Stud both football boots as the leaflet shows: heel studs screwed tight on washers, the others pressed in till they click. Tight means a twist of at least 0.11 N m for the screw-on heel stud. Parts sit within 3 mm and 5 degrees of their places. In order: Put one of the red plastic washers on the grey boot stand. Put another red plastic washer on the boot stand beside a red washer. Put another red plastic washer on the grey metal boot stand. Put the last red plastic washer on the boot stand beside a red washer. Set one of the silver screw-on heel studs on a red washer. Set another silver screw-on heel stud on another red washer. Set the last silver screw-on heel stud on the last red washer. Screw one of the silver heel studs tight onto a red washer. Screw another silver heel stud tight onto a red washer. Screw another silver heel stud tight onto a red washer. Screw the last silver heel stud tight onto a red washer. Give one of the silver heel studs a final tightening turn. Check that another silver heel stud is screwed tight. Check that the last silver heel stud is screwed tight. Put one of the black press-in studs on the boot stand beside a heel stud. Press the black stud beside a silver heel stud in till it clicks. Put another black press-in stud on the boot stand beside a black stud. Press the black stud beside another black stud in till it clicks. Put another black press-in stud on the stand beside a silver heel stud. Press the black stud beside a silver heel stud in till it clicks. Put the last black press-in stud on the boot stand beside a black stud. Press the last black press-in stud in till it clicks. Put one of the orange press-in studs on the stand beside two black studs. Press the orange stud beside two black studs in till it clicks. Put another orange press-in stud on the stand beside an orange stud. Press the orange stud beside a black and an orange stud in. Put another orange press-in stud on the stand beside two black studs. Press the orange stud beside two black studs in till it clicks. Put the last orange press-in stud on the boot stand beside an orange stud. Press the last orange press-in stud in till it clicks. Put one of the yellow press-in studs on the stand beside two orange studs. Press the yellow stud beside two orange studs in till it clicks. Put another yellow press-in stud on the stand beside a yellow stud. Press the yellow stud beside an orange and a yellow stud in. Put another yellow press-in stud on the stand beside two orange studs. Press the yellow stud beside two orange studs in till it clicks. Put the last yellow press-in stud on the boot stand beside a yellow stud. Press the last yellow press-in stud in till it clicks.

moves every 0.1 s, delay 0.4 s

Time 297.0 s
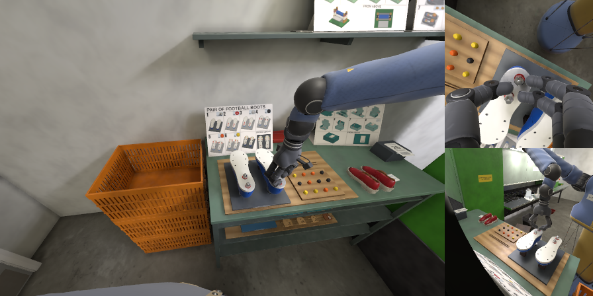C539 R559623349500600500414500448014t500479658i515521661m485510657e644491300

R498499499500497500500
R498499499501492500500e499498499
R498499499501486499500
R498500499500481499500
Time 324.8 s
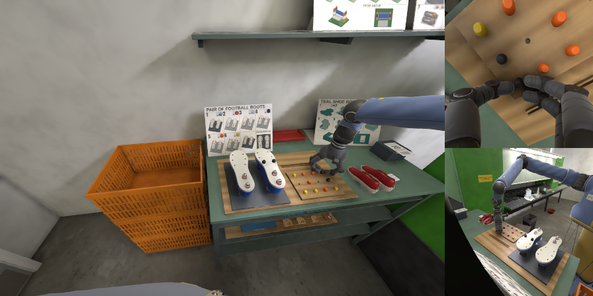C539 R633653385500600499413500549013t500481659i515517661m485517660e665521291

Rm500495500
R499499500t500502499i500498499m500500499
Rt500504499i500497499m500500499
Rt500505498i500495498m500499498
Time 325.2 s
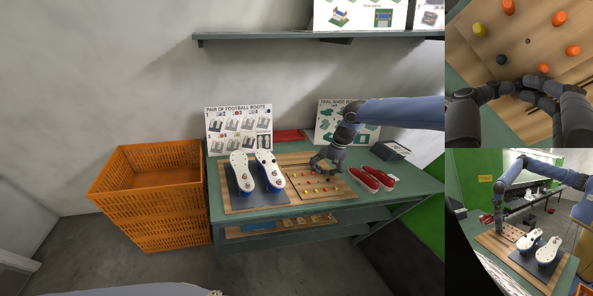C539 R633654385500600500413500549009t500482659i515515660m485511660e666522291

Rm500499499
R499496499t500505498i500494498m500498499
R499492499e498496501
R497484500
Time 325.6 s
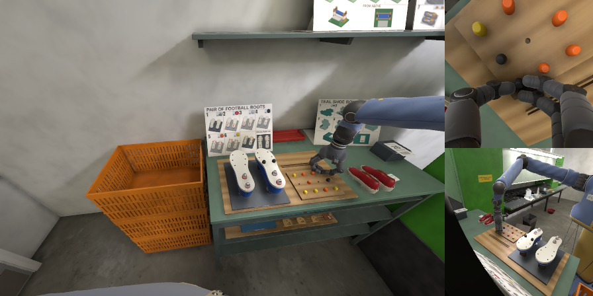C539 R633654385500600500413500549007t500483658i515516660m485509659e666522291

R496474499t500505498i500493497m500499500
R489466498
R479458498500499500500e493479499
R467457498500498500500e489477503
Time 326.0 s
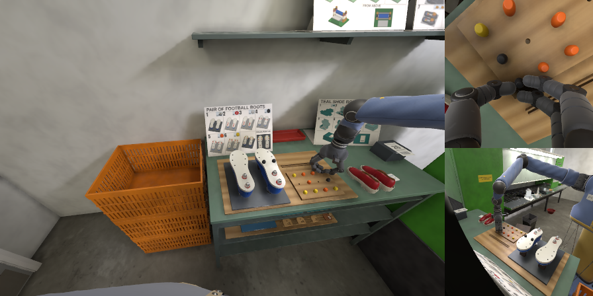C539 R633652385500600500413500549006t500483659i515516661m485507658e665520291

R457462497e486480508
R450470497499499500500e484485512
R447476497499498500500e483488515
R446481496e482490517
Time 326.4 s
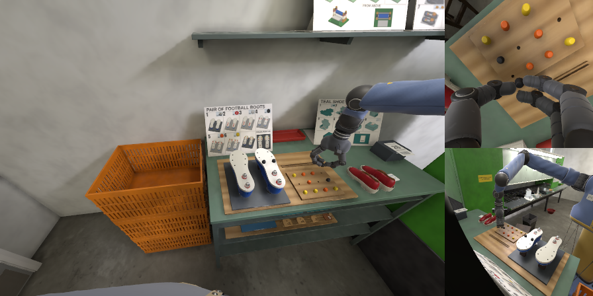C539 R626637385500600501412499548005t500484659i515516661m485506658e664513289

R445484496500498500500e481492518
R443488496e480495520
R443490496499498501500e479496521
R442492496e477496522
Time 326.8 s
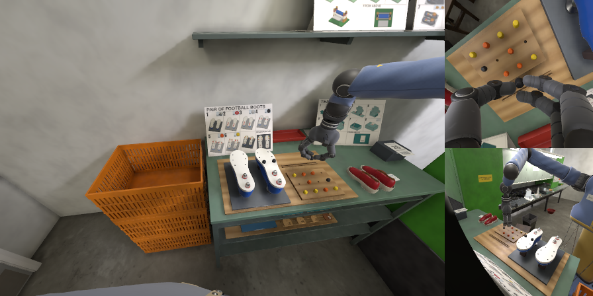C539 R606625384500600500411500546005t500484659i515516661m485506658e658504292

R442494496500498500500e475497523
R442494496e473498524
R443495496500498501500e473500524
R443496496e471501524
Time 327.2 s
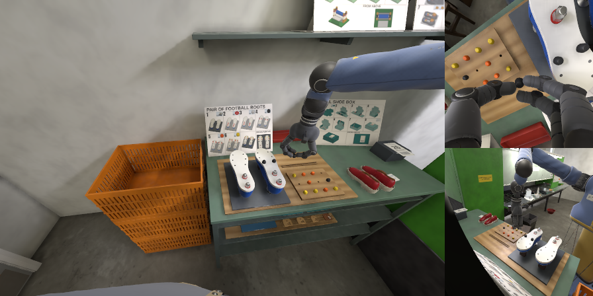C539 R582620382500600500410500544005t500484659i515516661m485506658e649500300

R443498496500499501500e469501524
R445499496500499500500
R449500496500499500500
R456503497500499501500
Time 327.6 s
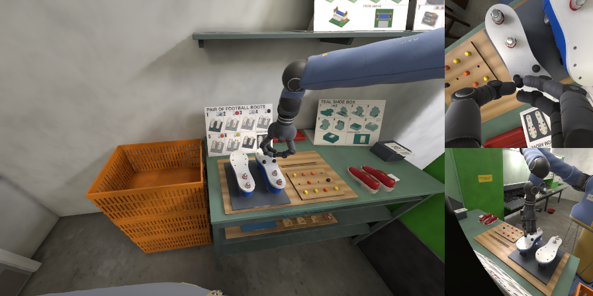C539 R558619380500600500409500541005t500484659i515516661m485506658e637498310

R466507497500499501500
R478508498e487507511
R490508499e494505506
R496505499
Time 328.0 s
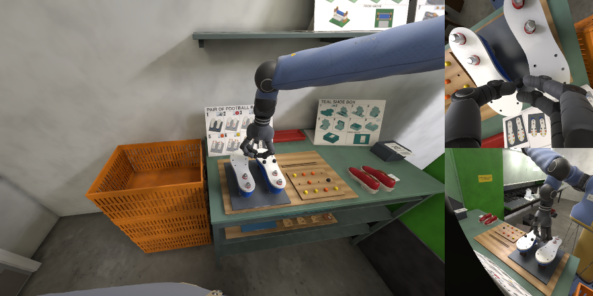C539 R536619379501600500408501540005t500484659i515516661m485506658e623498320

R499502499
hold
hold
hold
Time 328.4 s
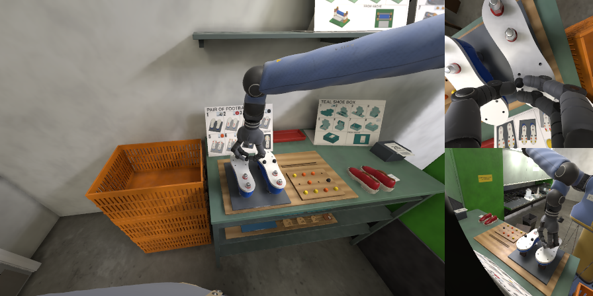C539 R529623378500600500408500540005t500484659i515516661m485506658e617500325

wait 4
Rt500504498i500492496
hold
hold
R498503497
R497506495
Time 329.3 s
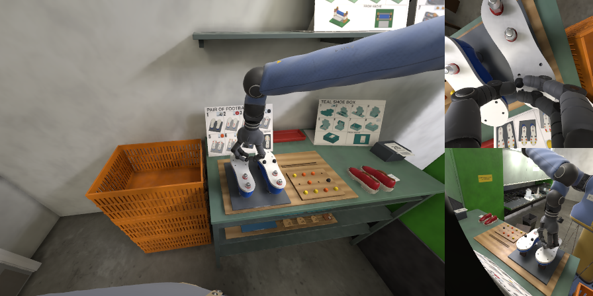C539 R529623378500600500408500540005t500484659i515516661m485506658e617501325

R497506495
R498504497
R499503498
R499503499
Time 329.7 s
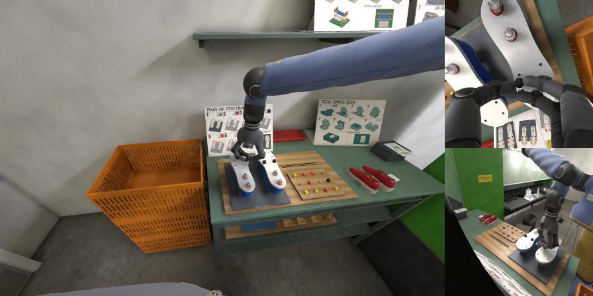C539 R528624378500600500408500540005t500484659i515516661m485506658e617501325

R498503499
R498504500
hold
hold
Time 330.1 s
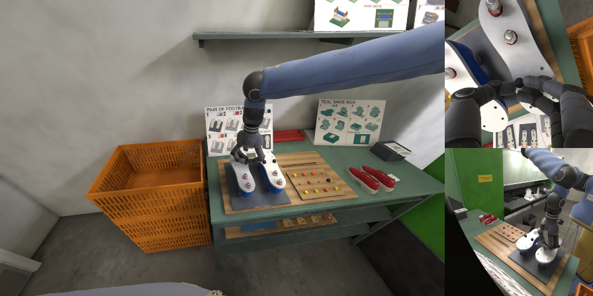C539 R528626377500600500408500540005t500484659i515516661m485506658e617502326

hold
R499500499t500503498i500494497
Rt500501499i500498499
Rt500499500i500501500m500501500
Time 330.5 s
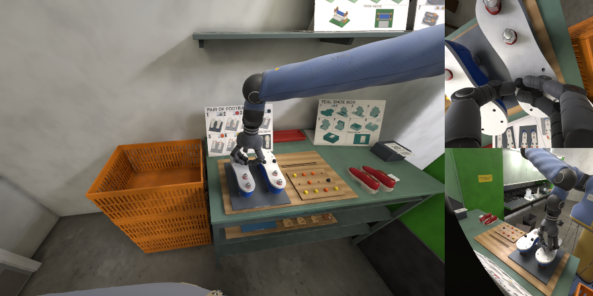C539 R528628377500600500408500540005t500484659i515516661m485506658e617504327

R499498499t500498500i500502500m500503500
R499494499t500496500i500504500m500504500
R498489499501500502500t500495500i500505500m500505500
R495488500502500503500t500497500i500503500m500507501
R492490500502500504500t500499500i500500499m500508501
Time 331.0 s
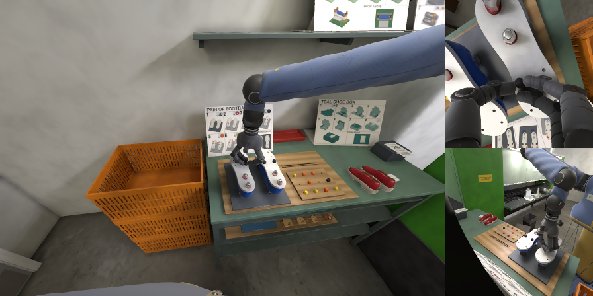C539 R528628377500600500408500540006t500483659i515516661m485506658e617504327

R487494500501500504500t500501499i500498499m500506501
R486498500501500504500t500501500m500504501
R490504500t500501500e503506501
R496509500e502507502
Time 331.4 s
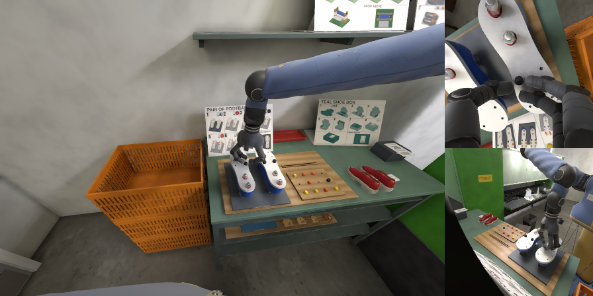C539 R528625377497600501408497540015t500479659i515521661m485512658e620503325

R499512499e502509503
R498514499e502511504
R497513500
Rt500498505
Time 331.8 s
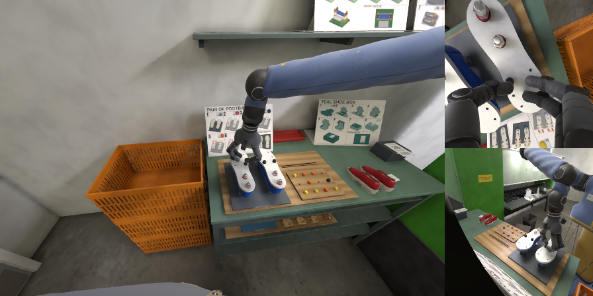C539 R523624377492600503409492540017t500479659i515519660m485518660e621504325

Rt500497507
hold
R496509500t500497509
R496503500t500496509
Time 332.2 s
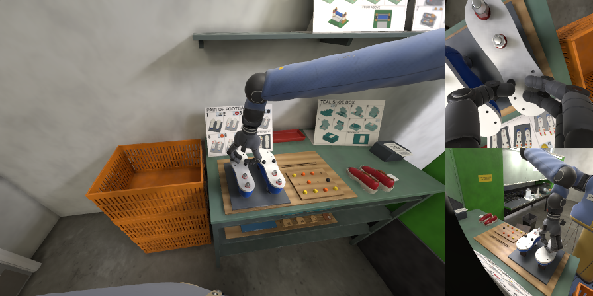C539 R523626377493600503409492540014t500482653i515519660m485518660e620505327

R499497500t500496510
R511491499t500495509
R527486498
R543487497e534493475
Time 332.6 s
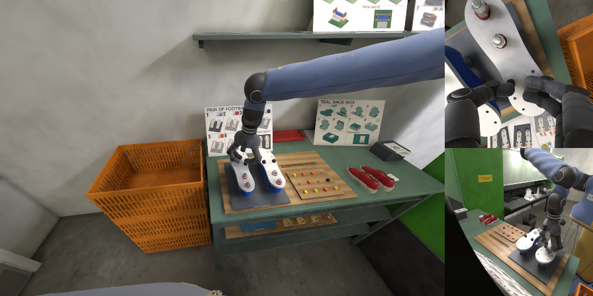C539 R523626378494600503409493540014t500482654i515519660m485518660e619505327

R550492496500501500500t500502496e535495474
R552497496500502499500t500503494e535500474
R552500497e532502475
R552500498499501498500
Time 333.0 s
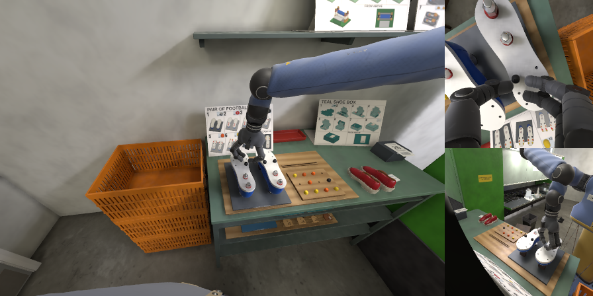C539 R529622377493600503408492540019t500477664i515519660m485518660e625503322

R552500497499502498500
R552501497e528504474
R553502496499502498500e525503475
R553503497e523504476
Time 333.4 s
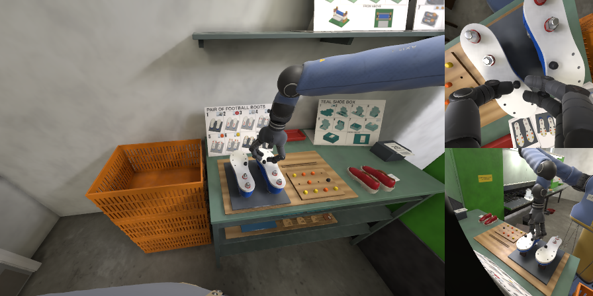C539 R551621376493600503409492541016t500480660i515519660m485518660e640502310

R552504497499501498500e522505477
R551505497500501498500e521506478
R551506497500502498500e520507479
R552507497500502498500e518508480
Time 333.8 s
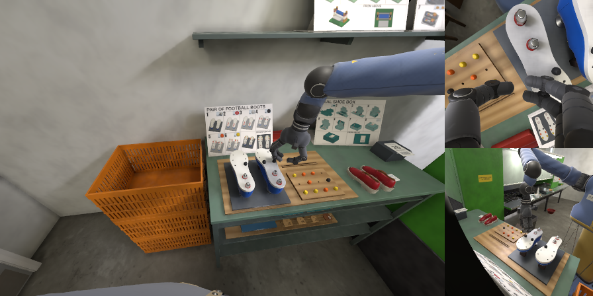C539 R574622375495600502410494543016t500480659i515519660m485518660e652503299

R552510497499502498500e517510481
R550513497e515511484
R549516497500501498500
R547521497500502498500
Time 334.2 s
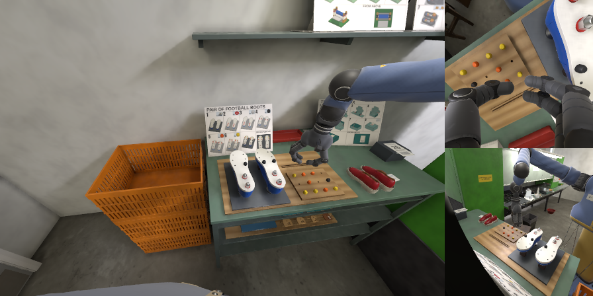C539 R597625374496600501411496545016t500480659i515519660m485518660e661505289

R542526498500502498500
R531530498500501498500e507517498
R519530498
R508522499
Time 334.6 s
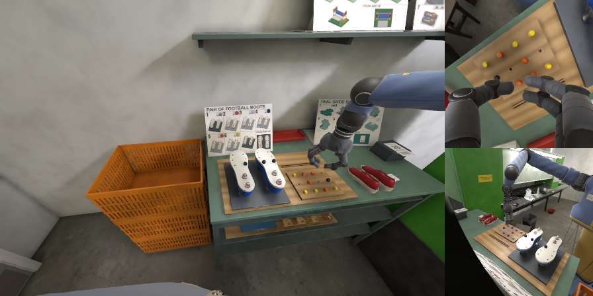C539 R619631373497600500412498547016t500480659i515519660m485518660e668509280

R501513499500500499500
R498505500
R498501500
hold
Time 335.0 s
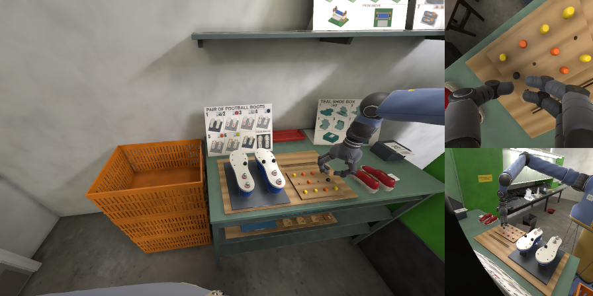C539 R634643373499600500412499548016t500480659i515519660m485518660e672515278

hold
hold
R499508500
R499516499
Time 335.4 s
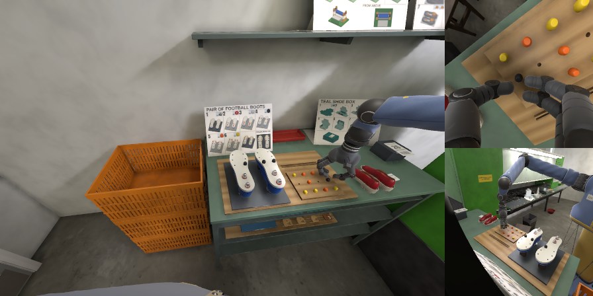C539 R634647372500600500412500548016t500480659i515519660m485518660e672518279

R499515499
R499507500t500504500i500496500m500496501
R499502500t500505500i500495500
R498500499i500495500m500495500
R498500499t500499500i500499500m500494500
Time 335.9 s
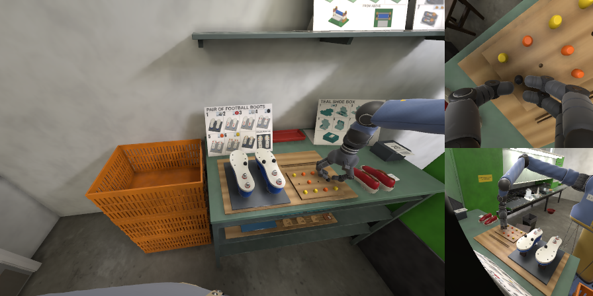C539 R634651373500600500412500548016t500480659i515519660m485518660e672520280

R499500499i500500499
Rm500495499
Rt500501499i500499499m500500499
Rt500503499i500497499m500500499
